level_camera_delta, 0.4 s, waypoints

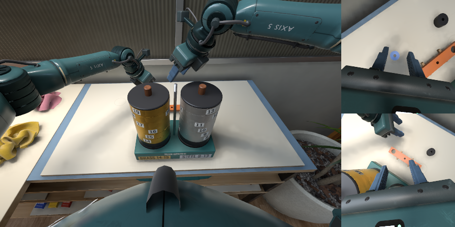R 22 255 413, -36 87 34, 69 0 73, 50. L -84 407 548, 37 86 34, 69 -1 -72, 44. Base. Head -2 47. Camera 481, 0 73 68, 100 0 0

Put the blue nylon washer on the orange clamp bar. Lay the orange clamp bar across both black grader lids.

R485576534498445496500 L499500500500500500500 B499500500 E500500
